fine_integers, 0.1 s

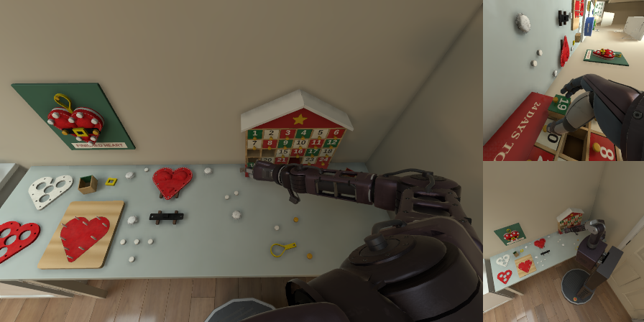R 496 -294 897, 68 -32 -66, 42 91 0, 60, tips 13 3 105, 20 76 106, 5 76 105, -9 34 55, -18 33 49. Base. Head -26 52. Camera 118 -36 1523, 56 -27 -79, -44 -90 0
49577,-29371,89748,4953,22462,-2235,6009,1260,306,10470,2001,7590,10558,510,7561,10548,-863,3424,5457,-1838,3311,4870,0,0,0,-4514,9016

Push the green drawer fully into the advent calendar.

50312,-30284,89752,4880,22124,-2299,5996,1256,335,10471,2000,7581,10560,509,7545,10549,-866,3430,5494,-1837,3311,4873,13,4,2,-4488,9007
